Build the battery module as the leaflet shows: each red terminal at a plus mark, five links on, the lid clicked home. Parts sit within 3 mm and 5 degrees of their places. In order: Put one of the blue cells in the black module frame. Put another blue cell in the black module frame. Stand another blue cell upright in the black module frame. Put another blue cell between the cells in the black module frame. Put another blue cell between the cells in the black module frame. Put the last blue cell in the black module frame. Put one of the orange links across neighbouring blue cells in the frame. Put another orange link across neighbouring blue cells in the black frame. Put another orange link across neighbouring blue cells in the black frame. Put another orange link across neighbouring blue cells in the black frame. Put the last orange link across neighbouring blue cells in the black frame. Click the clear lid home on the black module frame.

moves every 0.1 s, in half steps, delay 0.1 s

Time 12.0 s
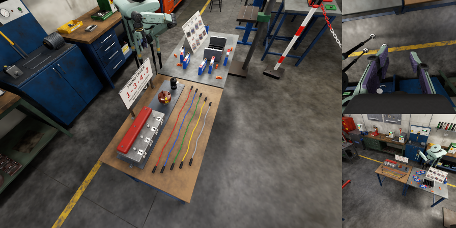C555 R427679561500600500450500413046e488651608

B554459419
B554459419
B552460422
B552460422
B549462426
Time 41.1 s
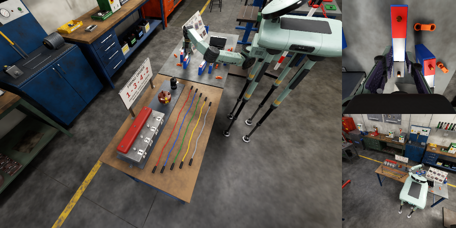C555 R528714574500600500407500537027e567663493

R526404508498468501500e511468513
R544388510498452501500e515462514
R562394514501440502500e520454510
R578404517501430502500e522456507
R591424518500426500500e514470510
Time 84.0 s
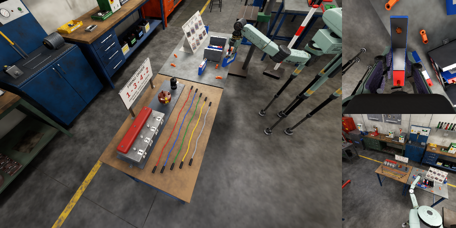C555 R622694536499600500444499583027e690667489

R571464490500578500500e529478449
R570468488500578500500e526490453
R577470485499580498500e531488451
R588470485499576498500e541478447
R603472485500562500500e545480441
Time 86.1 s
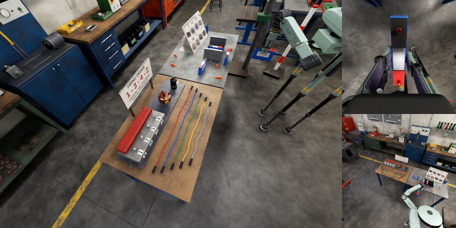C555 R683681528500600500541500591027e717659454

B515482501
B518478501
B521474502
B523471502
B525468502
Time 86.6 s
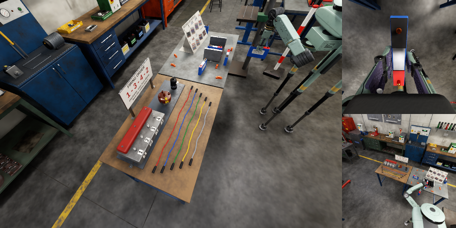C555 R676681539500600500540500592027e710659464

B527465502
B530463502
B532461502
B533459502
B533458502
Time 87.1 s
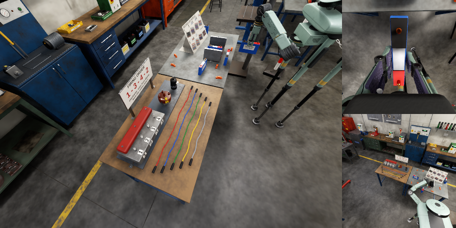C555 R663681555500600500540500592027e696659484

B535456503
B535456503
B534457503
B535457503
B534458502
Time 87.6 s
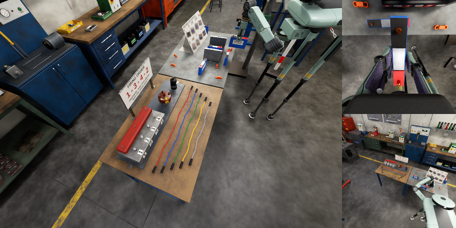C555 R644681581500600500539500592027e679659508

B533459502
B532460502
B530462502
B529463502
B528466502
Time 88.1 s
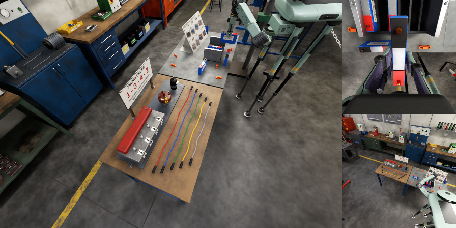C555 R628681601500600500538500593027e663659530

B525469502
B522472502
B519476502
B517480501
B514483501
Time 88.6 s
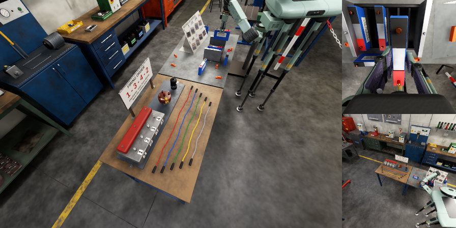C555 R614681619500600500537500593027e651659546

B510487501
B507491501
B504495500
hold
hold
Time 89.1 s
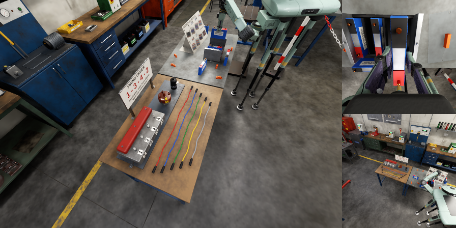C555 R609681625500600500537500593027e646659553

hold
hold
hold
R499520498498500501500
R499546498e510506488
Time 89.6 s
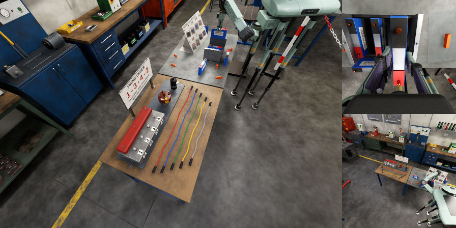C555 R609681625499600500537500593027e646659552

R499566498e521502482
R502572499e515512482
R502570499e503524486
R500564500e498528488
R500552500e499524490
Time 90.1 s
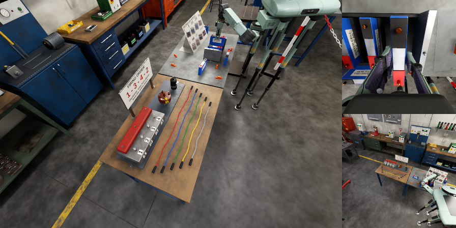C555 R609701625499600499537501593027e649663548

R502542499
R500538500500500500500
R500534500
R500526500
R500518500
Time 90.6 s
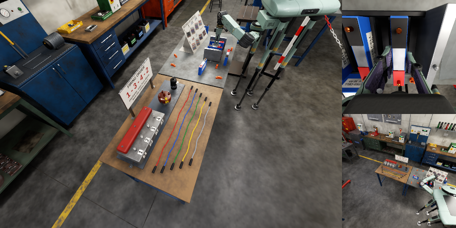C555 R609714625499600499537501593027e648670546

R500506500
hold
hold
R500502500500500500510
R500500500
hold
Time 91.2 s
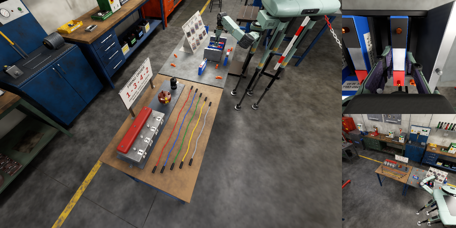C555 R609715625499600499537501593027e648671546

hold
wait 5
R502498499
hold
hold
hold
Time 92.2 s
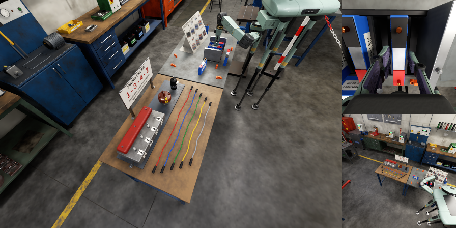C555 R609715625499600499537501593037e648671545

R500472500
R501442497
R509432478500498500500
R517438453500490500509
R523452439500462500500e566474472
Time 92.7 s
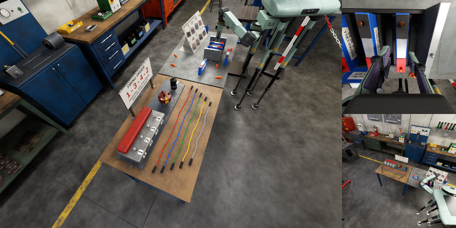C555 R611704622499600499536501593037e650667546

R525466434501436497500e583466470
R525478434501422497500
R522488441500422500500
R519494446500422500500
R520496448502422499500
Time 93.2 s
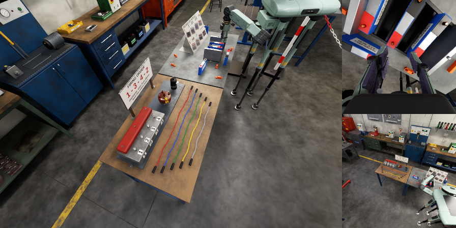C555 R617696605500600500474500597046e671660538

R519498446500420500500e559502485
R519500446500422500500e555504489
R520506442499426498500e569494492
R524510436499428498500e569502492
R525516438500448500500e559520487
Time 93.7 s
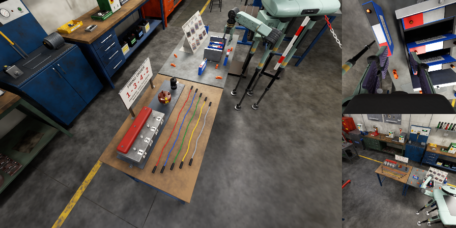C555 R623697589500600500416500554046e690659535

R521522439500470500500
R517526452500486500500
R514524467
R507514483
hold
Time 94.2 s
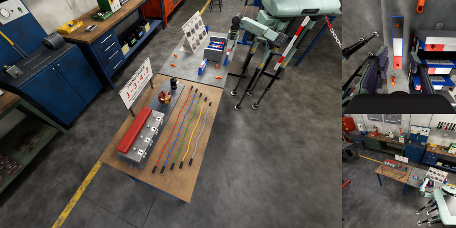C555 R628703577500600501406499535046e703665532

hold
hold
R502526499
R502548499
R502550499
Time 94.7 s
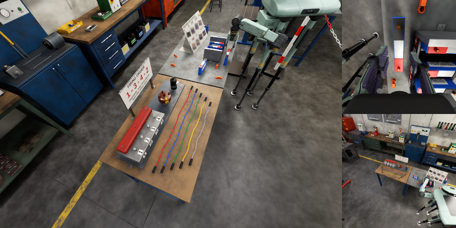C555 R628707576500600500406500535046e704667532

R500540500498500501491
R500526500
R500518500500500500500
hold
R500502500
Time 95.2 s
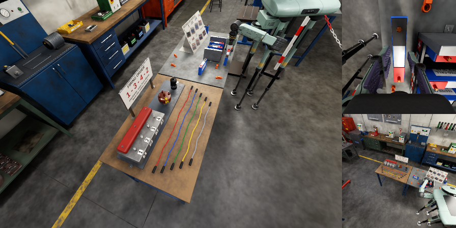C555 R628715576500600500406500535037e704672530

R500500500500500500480
hold
hold
hold
hold
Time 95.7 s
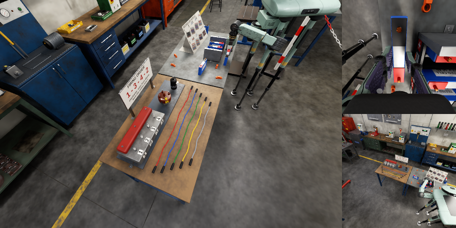C555 R628715576500600500406500535027e704672530

hold
hold
hold
R500470500
R500438500e500466511
R500406500e495452517
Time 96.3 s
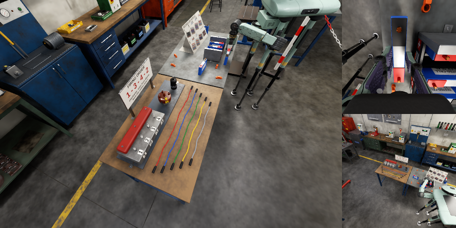C555 R628713576500600500406500535027e704671531

R499388503500496500500e492444520
R488386508500474500500e478444521
R479398514498452501500e453466512
R469424522498436501500e431492503
R463448526501428502500e432496505
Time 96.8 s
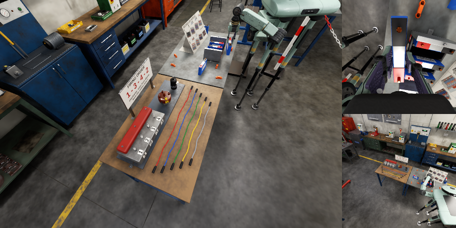C555 R626686578501600500401501517027e698658535

R458462530501424502500e431498508
R458468530500424500500e432496512
R456476531500424500500e438492516
R455482533500424500500e443490518
R453488534501428502500e448488521
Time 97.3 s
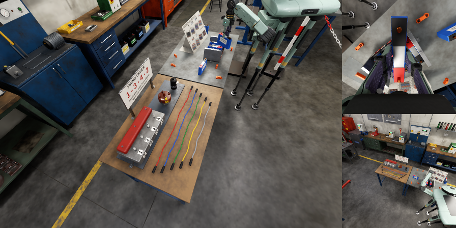C555 R613677586501600500418501443027e679657538

R451490535501430502500e456482524
R453496534500440500500e460482525
R456502533498452501500e462484524
R463508528499472503500e470490517
R471508521501488502500e477496513
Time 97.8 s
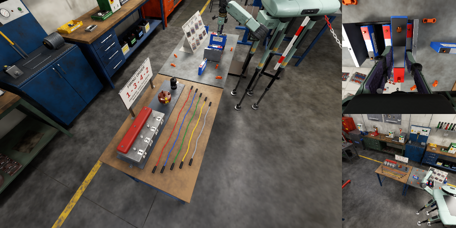C555 R600677595500600500460500408027e666653544

R486504509e489498506
R497498503500500500500
hold
hold
hold
hold
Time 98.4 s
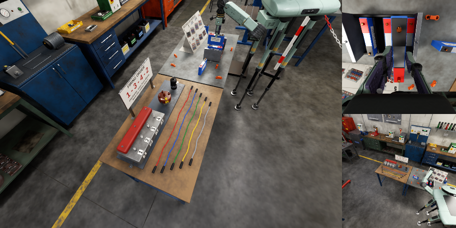C555 R598679597500600500463500407027e663652546

R504520499
R506546498
R504564499
R502572499
R500570500
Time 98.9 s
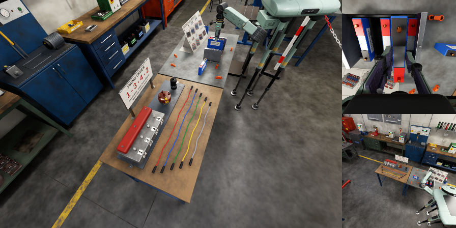C555 R598690597500600500462500407027e664657543

R500562500
R502550499
R502542499
R502536499
R502534499
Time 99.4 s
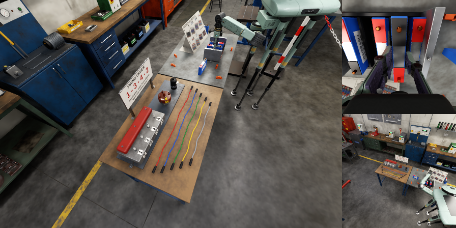C555 R598706597500600500462500407027e665665539

R502526499
R502518499
R502508499
hold
hold
R502502499500500500510
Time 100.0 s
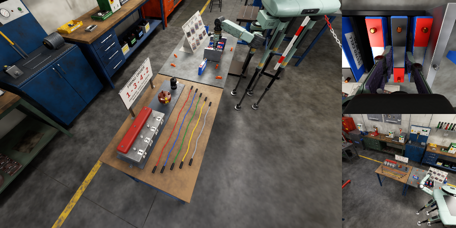C555 R598713597500600500462500407027e665668537

R502500499500500500504
hold
R500498500
hold
hold
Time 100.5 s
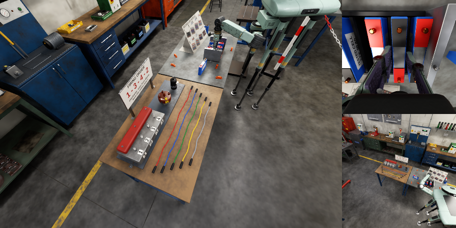C555 R598713597500600500462500407030e665668537

hold
hold
R500476500
R500450500500498500500
R500426500500486500500
R495418493500470500515
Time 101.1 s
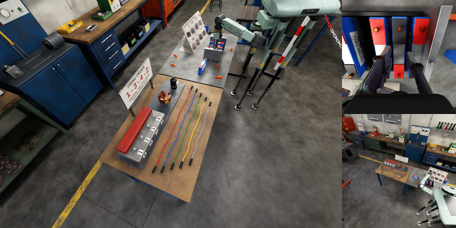C555 R598708597500600500463500407031e665666538

R475436460499452498500
R452464426499436498500
R436488404500424500500
R432500399500420500500
R433506396500420500500
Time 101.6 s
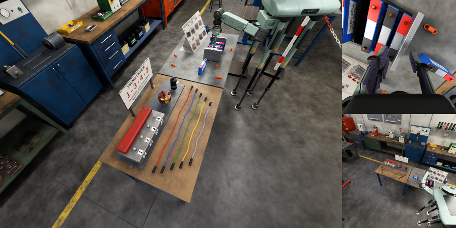C555 R589694583500600500511500401046e666656542

R431512397498420501500
R432516399496424501500
R436520404496430501500
R444524414499444503500
R453528428499458503500
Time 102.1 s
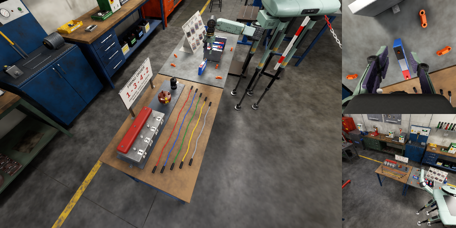C555 R574696559501600501569500428046e659656546

R465528449498472501500
R476526468498484501500
R488518485498492501500
hold
hold
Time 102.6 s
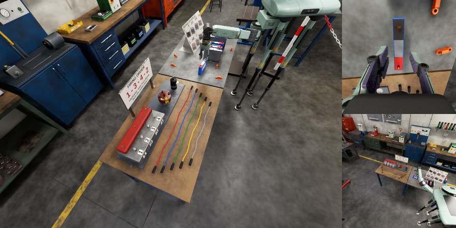C555 R564703543501600501588500453046e652660547

R500500500
R500504500
R500524500
R499546503500502500500
R499550503
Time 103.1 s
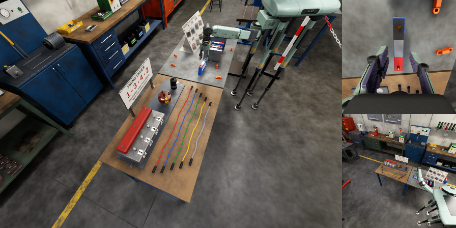C555 R564705543500600500588500453046e652661547

R500540500500500500491
R502526499
R500518500
R500508500
hold
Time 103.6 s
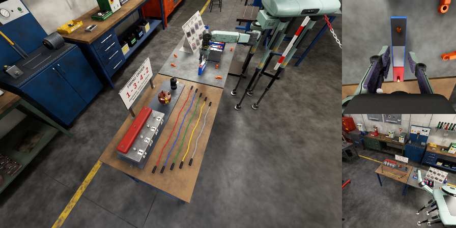C555 R564715544501600500588500453037e653665544

R500500500
R500500500501500502480
hold
R500500500
hold
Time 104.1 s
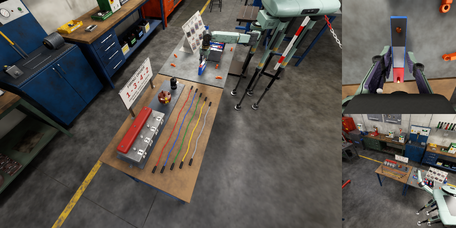C555 R564715543500600500588500453032e654665544

hold
hold
hold
hold
R501470504500502500500
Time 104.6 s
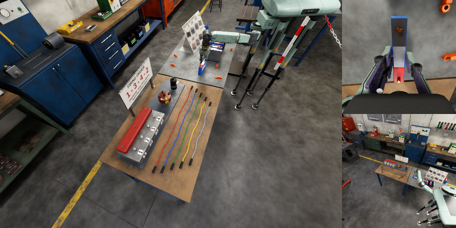C555 R564715544500600500588500453027e654665544

R506436511500506500500
R513402525498526501500
R525386540498550501500
R531394551500568500500
R535414556500574500500
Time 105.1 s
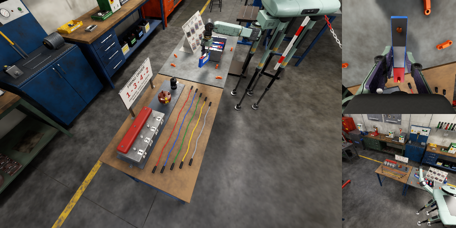C555 R568695550500600500572500431027e655657547

R537430561500578500500
R541440566500578500500
R545450573500578500500
R547456579500580500500
R552462586502576499500
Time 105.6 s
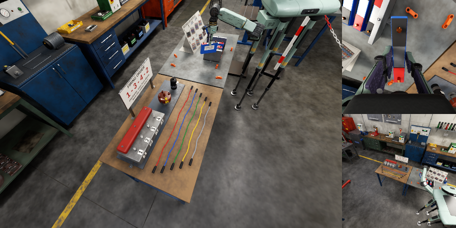C555 R577680566500600499513499401027e660651548

R558466596502568499500
R562474601499544498500
R563482605500524500500
R562494603502508499500e487510500
R558502596e477518502
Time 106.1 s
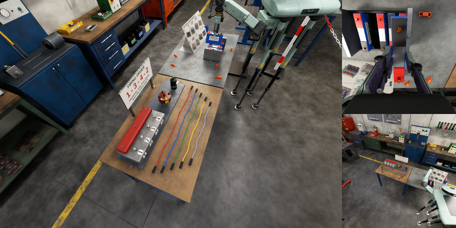C555 R594673595499600499462499407027e663648549

R549510582
R542512570
R531514552
R521516535
R510508517
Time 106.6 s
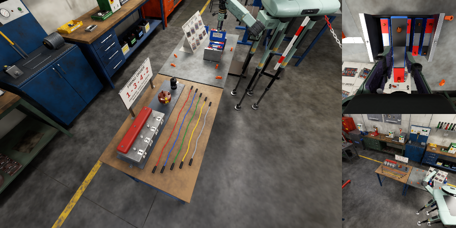C555 R605677614500600499462499407027e660649550

R504500505
hold
R500494500500500500500
R500498500
R500520500
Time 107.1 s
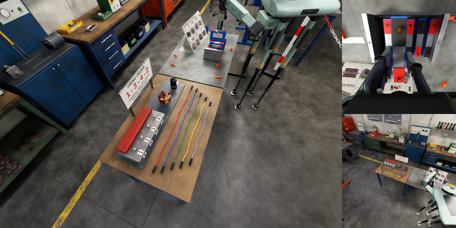C555 R606679616500600500462500407027e660649550

R499544498
R501562497
R502572499
R502568499
R502562499
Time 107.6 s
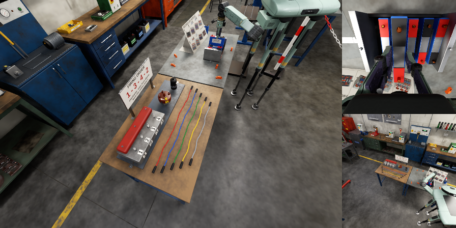C555 R606695615500600500462500407027e659655546

R500550500
R500542500
R502536499
R502532499
R502528499
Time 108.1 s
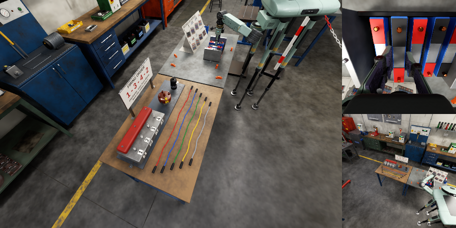C555 R606708615500600500463500407027e659661543

R502520499
R502508499
hold
hold
R500502500500500500510
R500500500500500500504
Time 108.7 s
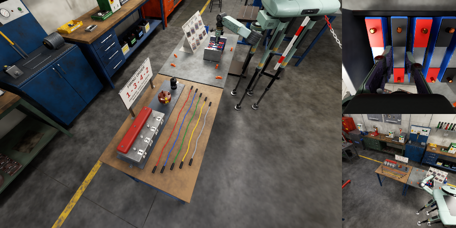C555 R606713615500600500462500407027e658663542

hold
hold
hold
hold
R500476500
R503452503
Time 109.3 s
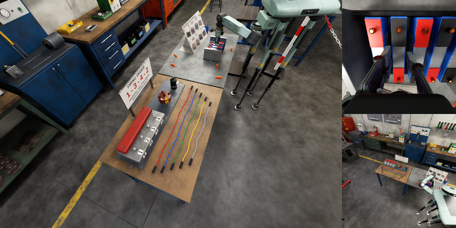C555 R606713615500600500462500407030e658663543

R515442524
R524442551500502500515
R525448582499508498500e445480543
R519454601499518498500e420490561
R509464607500542500500e415492571
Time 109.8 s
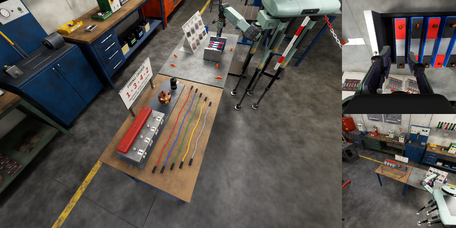C555 R610697629500600500458500409039e653656549

R505472602500564500500
R501480591500574500500
R496486584502578499500
R496490578502580499500
R496492572500578500500e456506567
